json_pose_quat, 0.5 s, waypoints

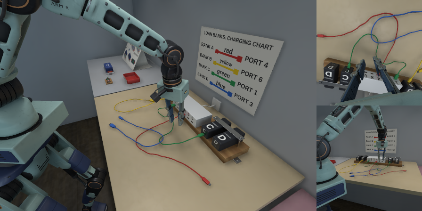R 601 117 959, 11 12 -99, -87 49 -4, 30. Base. Camera 573 -384 1368, -7 82 -56, 100 7 -3
{"arm": {"position": [0.601, 0.117, 0.959], "rotation": [0.078, -0.504, 0.860, 0.025], "gripper": 0.030}, "base": [0.000, 0.000, 0.000]}

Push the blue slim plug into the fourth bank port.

{"arm": {"position": [0.500, 0.164, 0.958], "rotation": [0.038, -0.729, 0.682, 0.048]}}
